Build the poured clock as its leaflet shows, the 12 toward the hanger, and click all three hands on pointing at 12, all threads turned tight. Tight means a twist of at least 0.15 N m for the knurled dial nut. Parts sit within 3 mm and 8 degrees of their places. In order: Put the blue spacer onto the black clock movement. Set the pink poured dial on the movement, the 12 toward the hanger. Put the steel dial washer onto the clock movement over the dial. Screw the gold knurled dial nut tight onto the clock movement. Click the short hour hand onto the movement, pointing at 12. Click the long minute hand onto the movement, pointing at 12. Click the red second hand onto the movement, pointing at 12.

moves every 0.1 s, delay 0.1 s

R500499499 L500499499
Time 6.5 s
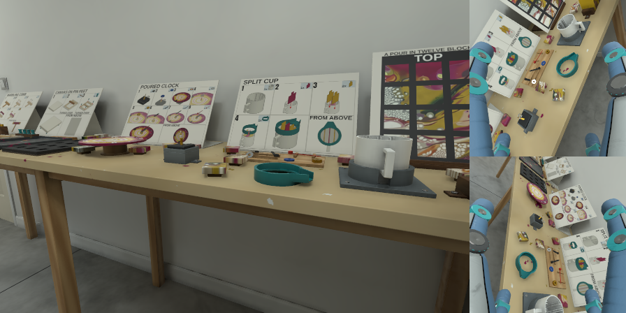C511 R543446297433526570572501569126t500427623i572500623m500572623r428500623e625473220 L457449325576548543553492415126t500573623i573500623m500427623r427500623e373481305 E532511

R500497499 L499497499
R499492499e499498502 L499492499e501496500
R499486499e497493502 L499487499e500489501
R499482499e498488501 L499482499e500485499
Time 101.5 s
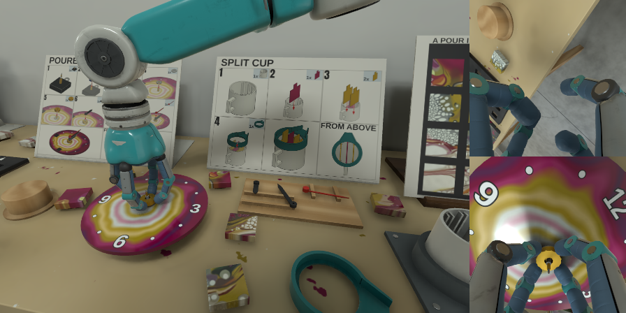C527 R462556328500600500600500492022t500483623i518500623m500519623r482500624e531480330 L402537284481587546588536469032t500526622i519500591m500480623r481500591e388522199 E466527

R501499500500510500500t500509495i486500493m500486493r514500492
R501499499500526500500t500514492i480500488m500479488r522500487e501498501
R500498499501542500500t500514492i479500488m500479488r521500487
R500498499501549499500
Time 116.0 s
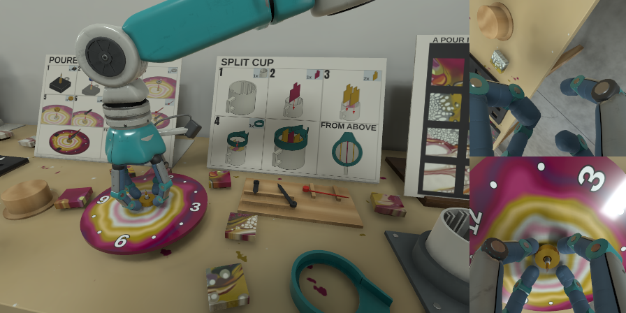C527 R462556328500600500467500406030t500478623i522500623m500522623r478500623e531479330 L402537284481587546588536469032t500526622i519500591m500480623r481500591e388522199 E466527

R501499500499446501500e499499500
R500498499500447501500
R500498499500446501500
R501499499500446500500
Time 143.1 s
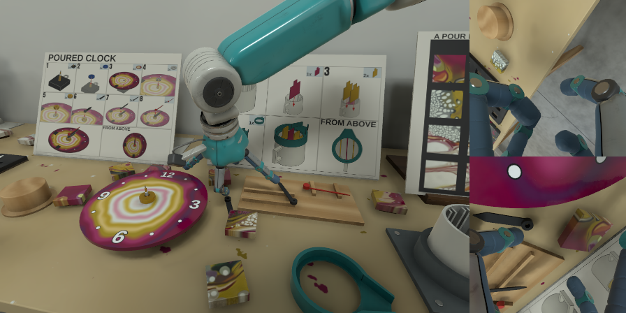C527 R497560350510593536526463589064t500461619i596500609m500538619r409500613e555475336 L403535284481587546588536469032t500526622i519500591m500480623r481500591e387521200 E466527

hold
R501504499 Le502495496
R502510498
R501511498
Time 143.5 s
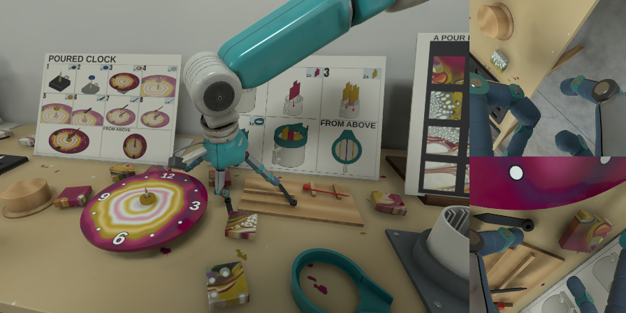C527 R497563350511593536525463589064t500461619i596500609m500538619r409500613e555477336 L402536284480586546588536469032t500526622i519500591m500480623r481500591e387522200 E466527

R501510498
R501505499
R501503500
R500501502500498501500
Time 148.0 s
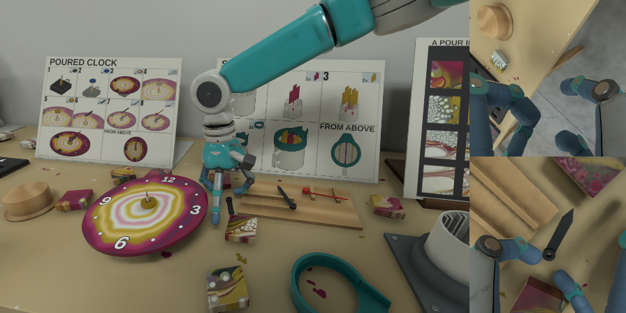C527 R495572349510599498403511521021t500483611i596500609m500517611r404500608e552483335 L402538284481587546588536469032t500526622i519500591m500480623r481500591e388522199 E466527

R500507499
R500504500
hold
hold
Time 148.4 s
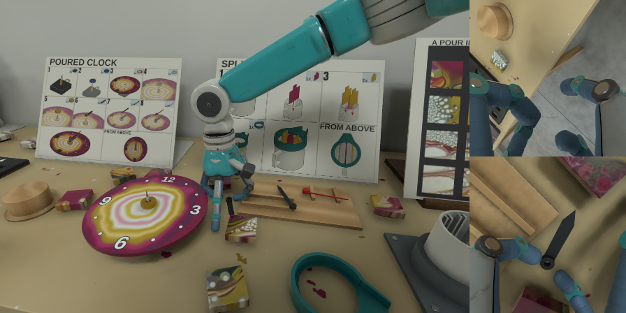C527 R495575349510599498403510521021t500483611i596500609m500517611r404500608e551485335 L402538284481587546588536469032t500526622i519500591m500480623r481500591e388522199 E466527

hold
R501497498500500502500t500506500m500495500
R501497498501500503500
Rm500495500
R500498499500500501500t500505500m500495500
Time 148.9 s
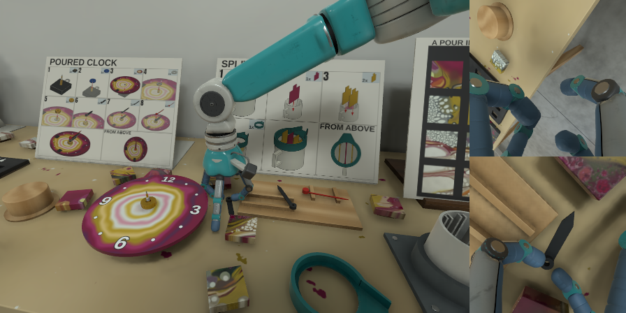C527 R495575349508600498402508521012t500488612i596500609m500514611r404500608e553485335 L402538284481587546588536469032t500526622i519500591m500480623r481500591e388522199 E466527

Rt500505500m500495500
Rt500505500m500495500
Rt500502498m500497498r501500501
R501500499t500503496i498500502m500494495r503500503
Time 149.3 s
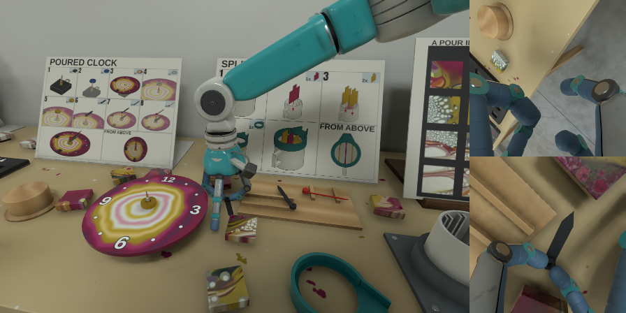C527 R495574349507600498402507521007t500491613i596500609m500512613r404500608e553485335 L402538284481586546588536469032t500526622i519500591m500480623r481500591e388522199 E466527

Rt500503497m500495496
Rt500501500i499500501m500498500r501500500
Rt500500501i501500499m500501501r498500498
Rt500498501m500503501
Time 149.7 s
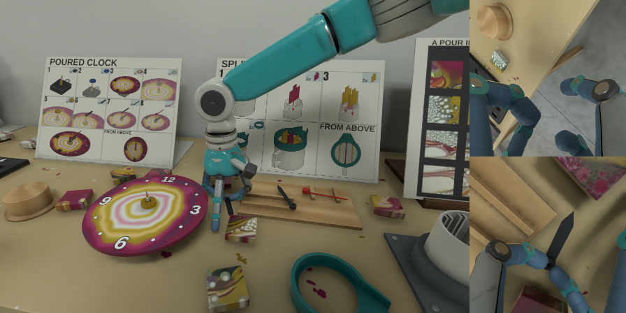C527 R495574349507600498402507521007t500490612i595500610m500511612r406500611e553485335 L402538284481587546588536469032t500526622i519500591m500480623r481500591e388522199 E466527

Rt500496501m500504501r498500498
Rt500495500m500506500
Rt500495499m500503499
Rm500501499
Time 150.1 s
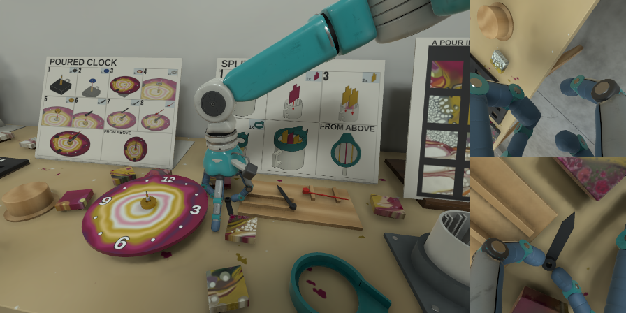C527 R495575349507600498402507521015t500486613i594500610m500516612r404500608e553485335 L402538284481587546588536469032t500526622i519500591m500480623r481500591e388522199 E466527

Rt500499499
Ri502500498
hold
R501499499
R500500499
Ri503500497
hold
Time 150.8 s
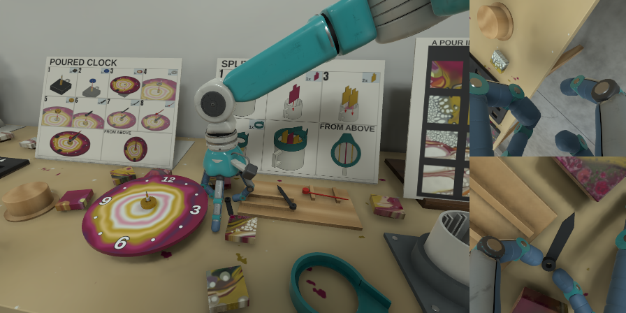C527 R495575349507600498402507521018t500485611i594500610m500516612r404500608e553485335 L402538284481587546588536469032t500526622i519500591m500480623r481500591e388522199 E466527

hold
Rt500505500i502500498m500494500
R501499500
Rt500505500
Rt500505499m500494499
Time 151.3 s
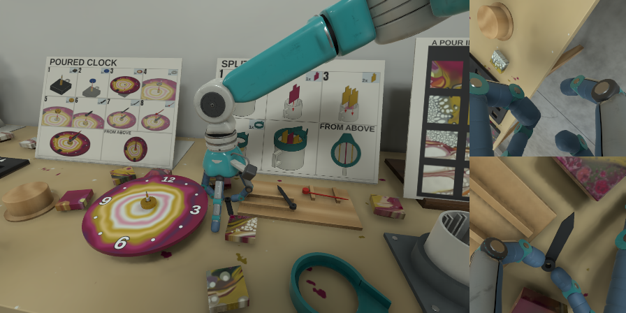C527 R495575349507600498402507521011t500488612i594500610m500513612r404500608e553485335 L402538284481587546588536469032t500526622i519500591m500480623r481500591e388522199 E466527

Rt500502498i502500498m500497497r500500501
Rt500503497i499500500m500493495r502500502
Ri497500502m500494495r505500504
Ri496500503r505500504
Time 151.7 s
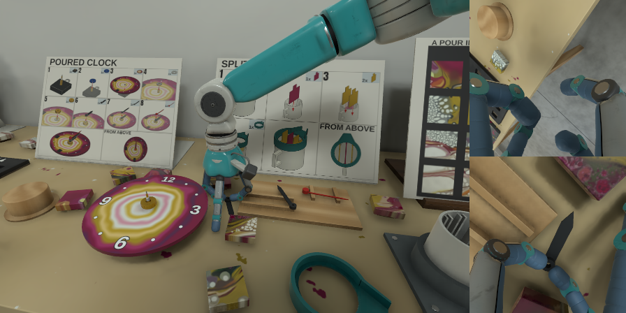C527 R495575349507600498402507521008t500490611i592500612m500511611r404500609e553485335 L402538284481587546588536469032t500526622i519500591m500480623r481500591e388522199 E466527

Ri497500502r505500504
Ri498500501r505500504
Rr505500504
Rr506500504
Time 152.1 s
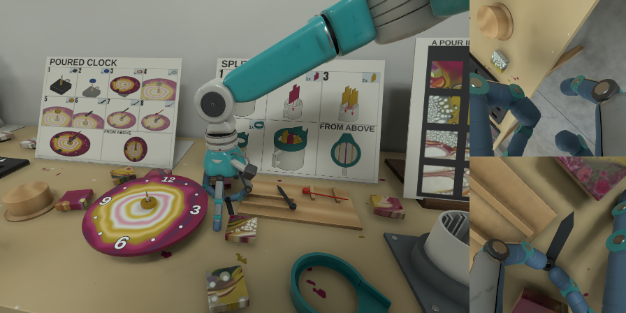C527 R495575349507600498402507521008t500489611i586500617m500511611r410500614e553485335 L402538284481586546588536469032t500526622i519500591m500480623r481500591e388522199 E466527

hold
R501498499r506500504
R501494499
R501488499501500502500i501500499r506500503
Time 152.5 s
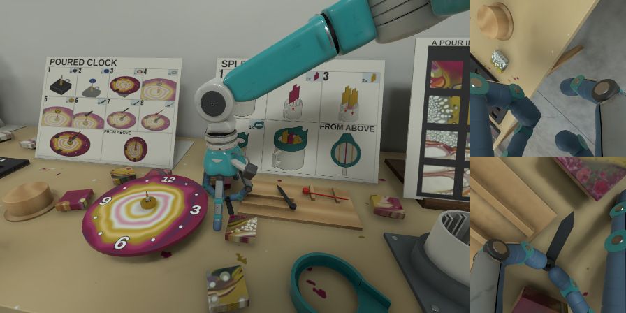C527 R495574349507600498402507521008t500489611i584500618m500511611r414500616e553485335 L402538284481587546588536469032t500526622i519500591m500480623r481500591e388522199 E466527

R502480499501500505500r506500503e511484504
R503473499501500505500r505500503e514480504
R502468499501500504500
R498469497503493504500
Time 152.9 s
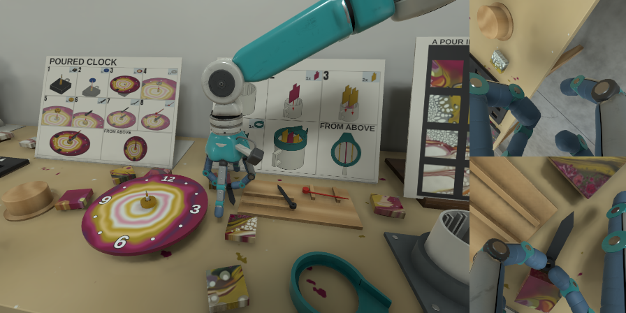C527 R496565349501600500402501521008t500489611i582500619m500511611r420500620e558479336 L402538284481587546588536469032t500526622i519500591m500480623r481500591e388522199 E466527

R493474494507481506500
R489481491510470507500
R486489490513464506500
R485495489515463505500e498493500
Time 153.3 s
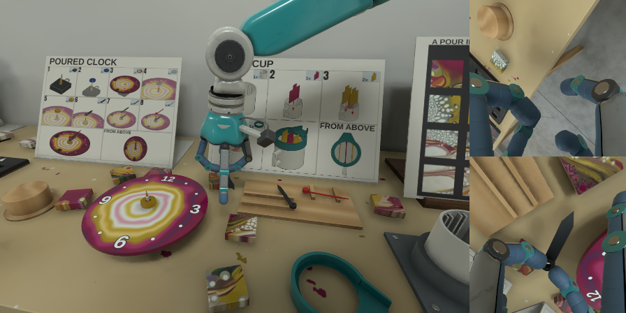C527 R492555346491599510401492487008t500489611i582500619m500511611r422500621e563472337 L402538284481586546588536469032t500526622i519500591m500480623r481500591e388522199 E466527

R485496489516463503500
R485496489514464501500
R485496489512464497500
R484495490510463495500
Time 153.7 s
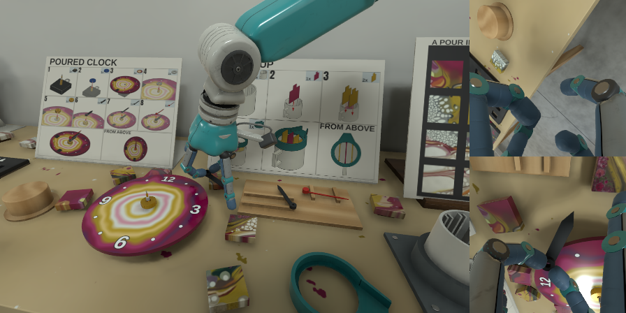C527 R485554342478595523424499435008t500489611i582500619m500511611r422500621e561470337 L402538284481586546588536469032t500526622i519500591m500480623r481500591e388522199 E466527

R484495490508463493500
R485496490508464492500e481490498
R485496490508464492500e479489497
R484495490508464492500e478489496
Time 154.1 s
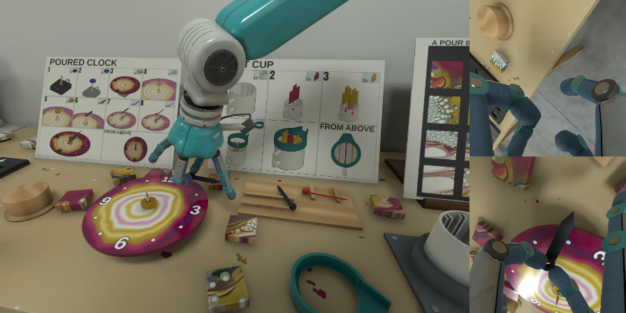C527 R478553338475594523472516405008t500489611i582500619m500511611r422500621e554467336 L402538284481586546588536469032t500526622i519500591m500480623r481500591e388523199 E466527

R484495490506464491500
R484495490503463489500
R484495490501463486500
R483495490498462484500
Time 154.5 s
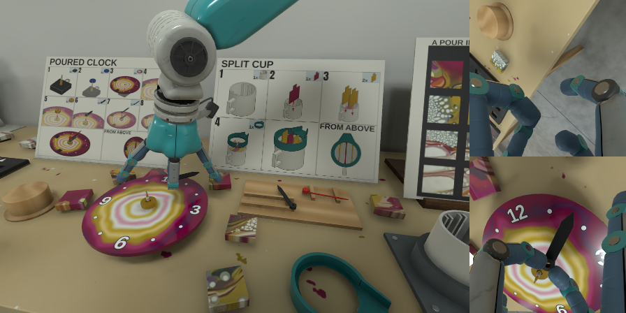C527 R471551333479596517529523407008t500489611i582500619m500511611r422500621e544462334 L402538284481587546588536469032t500526622i519500591m500480623r481500591e388522199 E466527

R483495490495461484500
R485497491494464487500
R487502492493469490500
R491503494495478493500
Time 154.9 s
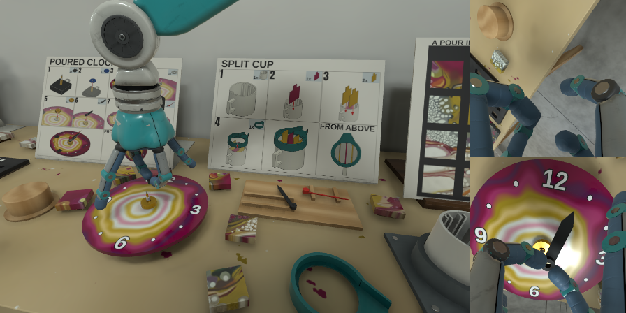C527 R464551329496600504576506436008t500489611i582500619m500511611r422500621e533464331 L403538284481587546588536469032t500526622i519500591m500480623r481500591e388522199 E466527

R497501496498490497500
hold
hold
hold
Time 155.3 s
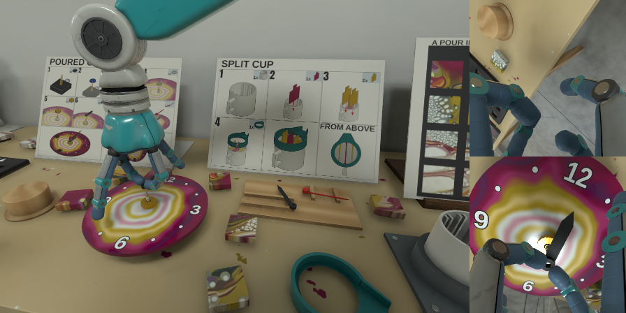C527 R462552328500600500585500447008t500489611i582500619m500511611r422500621e528468329 L402538284481586546588536469032t500526622i519500591m500480623r481500591e388522199 E466527

R500499500
hold
R500500499
R500502499500499500500
R500503499
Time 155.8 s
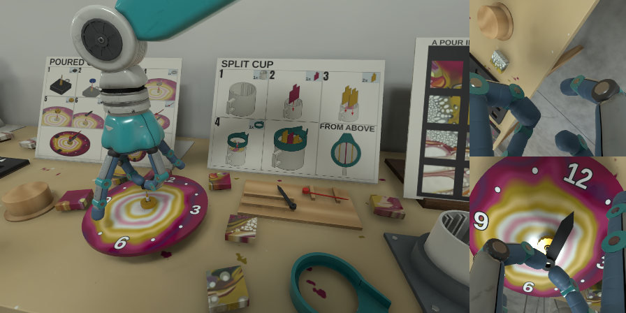C527 R462552328500600500585500447008t500489611i582500619m500511611r422500621e528468329 L402538284481587546588536469032t500526622i519500591m500480623r481500591e388522199 E466527

R500504500
R500504500
R500504499
R501503499
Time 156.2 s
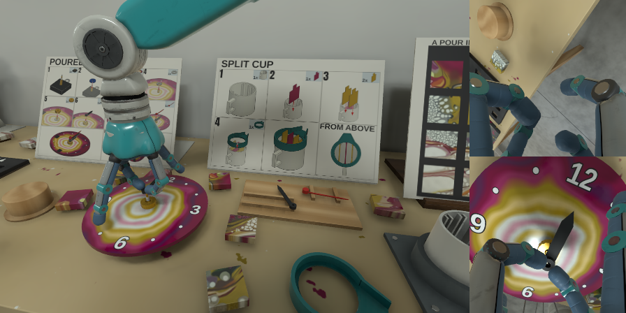C527 R462554328500600500585500448008t500489611i582500619m500511611r422500621e528470329 L402538284481587546588536469032t500526622i519500591m500480623r481500591e388522199 E466527

R501503500
R501504500
R500504499e496500498
R500503500e497500498 Le500500500
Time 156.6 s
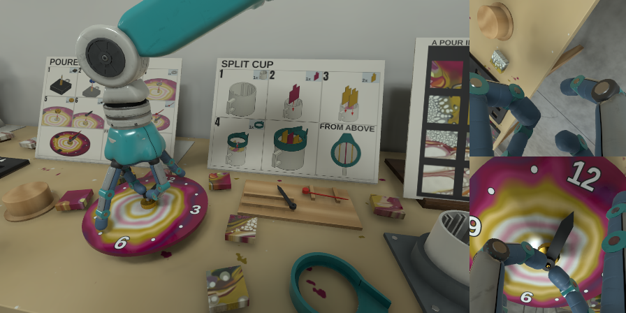C527 R462557328500600500585500447008t500489611i582500619m500511611r422500621e528471329 L402538284481587546588536469032t500526622i519500591m500480623r481500591e388523199 E466527

R500502500t500504497m500495498
R501502500
R500501500
hold
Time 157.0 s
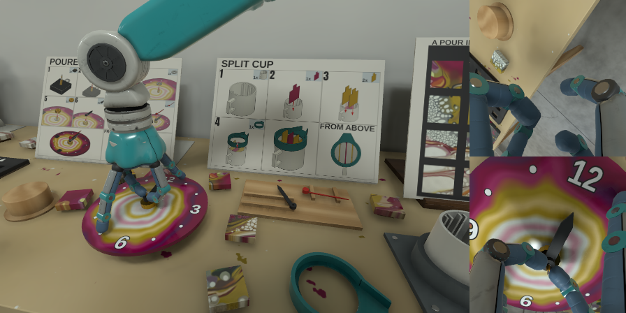C527 R462558328500600500585500447007t500490610i582500619m500511611r422500621e527471328 L402538284481586546588536469032t500526622i519500591m500480623r481500591e388522199 E466527

R500499499
hold
hold
hold
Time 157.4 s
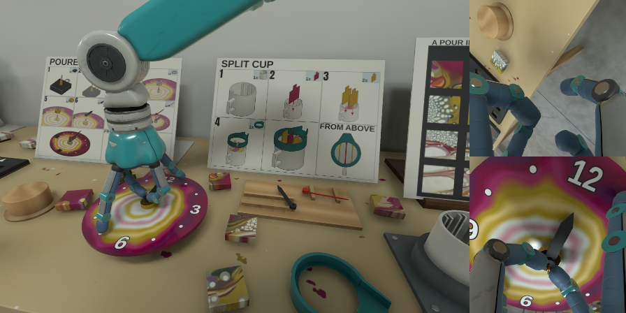C527 R462558328500600500585500447007t500490610i582500619m500511611r422500621e527471328 L402538284481586546588536469032t500526622i519500591m500480623r481500591e388522199 E466527

hold
hold
Rm500493496
R500500500t500507495i505500497m500487491r499500499
R500501500t500512490m500481484
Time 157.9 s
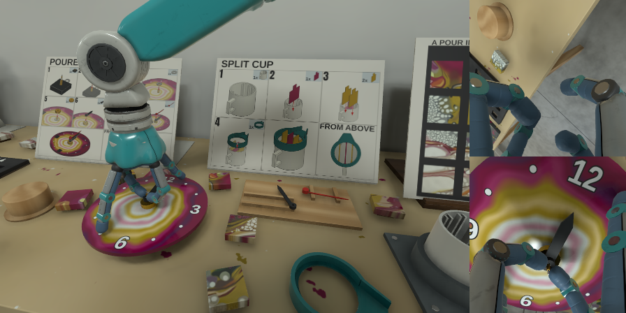C527 R462558328500600500585500447007t500490610i582500619m500511611r422500621e527471328 L402538284481586546588536469032t500526622i519500591m500480623r481500591e388522199 E466527

R500502500i504500498r501500500
R500503500t500513490i501500499m500480483r502500501
R501504499m500480484
R501505499i498500501r502500501
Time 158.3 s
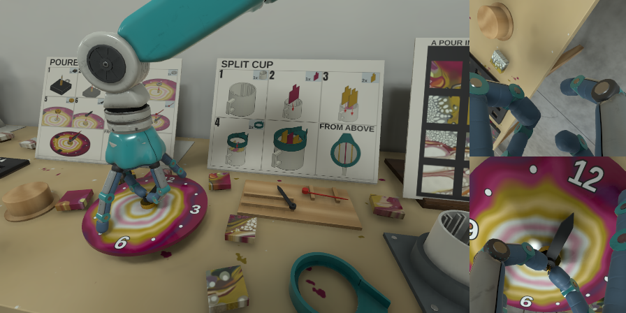C527 R462558328500600500585500447007t500490610i585500617m500511611r423500621e527472328 L402538284480586546588536469032t500526622i519500591m500480623r481500591e388522199 E466527

R501507500i496500502r502500501
R501508500
R500508500i496500502
R500509500t500512491i496500502
R501510499
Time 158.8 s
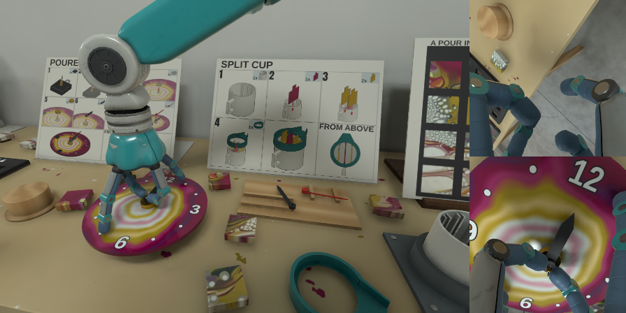C527 R462558329500600500585500447008t500491609i580500620m500512610r424500622e526472329 L402538284480586546588536469032t500526622i519500591m500480623r481500591e388522199 E466527

R501511499i496500502m500479484
R501512499
R501513499
R501514499
R501515499
R500500501500500500500
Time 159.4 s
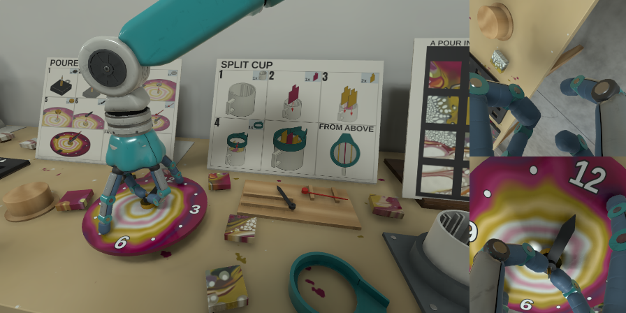C527 R461559329499600501585501447008t500491608i577500622m500513609r424500622e526473329 L402538284480586546588536469032t500526622i519500591m500480623r481500591e388522199 E466527

R501499500
R500501500
R500502500500500500500
R500502500
